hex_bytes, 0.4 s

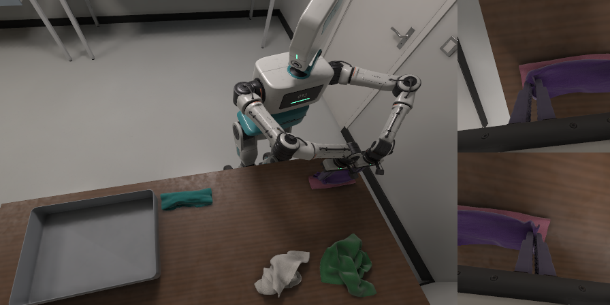R 541 1022 477, -7 100 -1, -98 -7 -18, 5. L 713 1025 509, 6 100 2, -98 7 -18, 10. Base. Camera 1888, 5 86 51, 100 -6 0

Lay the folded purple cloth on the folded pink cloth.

7FF7F88428067F97FBF237FA80583F800800800F45800800800
